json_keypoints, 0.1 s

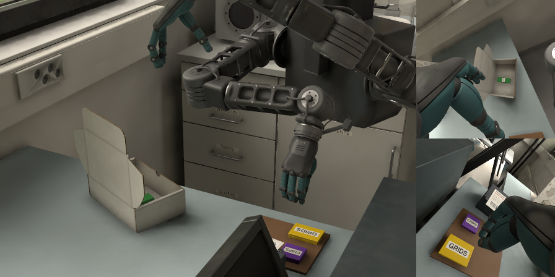R 375 221 118, 0 0 -100, 92 38 0, 0, tips 15 39 125, 21 54 125, 4 54 125, -12 57 121. L 519 -30 434, -20 26 -95, -58 75 33, 96, tips 15 12 123, 21 -106 124, 4 -106 125, -12 -107 122. Base. Camera 1294 1048 859, -55 -71 -43, -79 62 -1
{"right": {"points": [374.7, 221.7, 237.5, 365.3, 217.7, 117.5, 383.8, 225.3, 117.5], "thumb": [15.4, 38.9, 124.5], "index": [20.6, 53.7, 125.5], "middle": [4.2, 53.5, 125.4], "ring": [-12.2, 56.7, 121.4]}, "left": {"points": [542.9, -60.8, 547.8, 485.7, 13.6, 453.2, 553.2, -72.9, 415.5], "thumb": [15.5, 12.1, 122.9], "index": [21.0, -105.8, 124.2], "middle": [4.3, -106.1, 125.3], "ring": [-12.4, -106.9, 121.6]}, "base": [0.0, 0.0, 0.000]}

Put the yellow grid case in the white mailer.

{"right": {"points": [374.4, 222.0, 236.0, 356.3, 214.4, 116.1, 392.2, 229.3, 116.0], "thumb": [15.4, 24.9, 124.5], "index": [20.6, 65.8, 125.5], "middle": [4.1, 67.5, 125.4], "ring": [-12.2, 67.7, 121.4]}, "left": {"points": [543.0, -60.8, 547.9, 485.8, 13.6, 453.3, 553.2, -72.9, 415.5], "thumb": [15.5, 12.2, 122.9], "index": [20.9, -105.8, 124.8], "middle": [4.4, -106.7, 125.4], "ring": [-12.9, -106.4, 121.8]}}
